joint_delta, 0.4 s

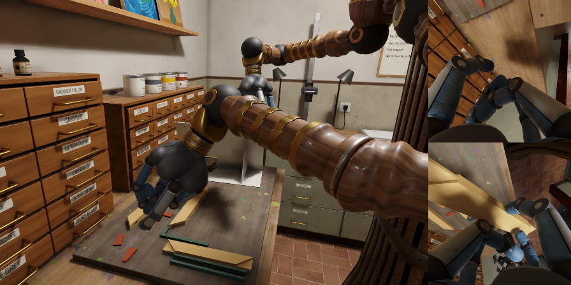R joints 50 82 -94 135 92 -75 -31, 441 -59 1208, -15 32 -94, -38 86 35, 6, tips 0 34 122, 28 0 178, 0 60 179, -27 0 180. L joints 91 63 -104 131 30 -82 63, 598 446 1107, 51 20 -83, -78 -30 -55, 0, tips 0 -33 118, 27 0 179, 0 4 158, -27 0 179. Torso joints 546. Base. Camera 331 886 1423, 26 -92 -29, -96 -28 2

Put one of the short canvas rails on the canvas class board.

R314482495393526474330501t500500500i493500497m500500500r507500497 L501500499501499501500500t500499502i500500500m500510493r500500501 B500500500
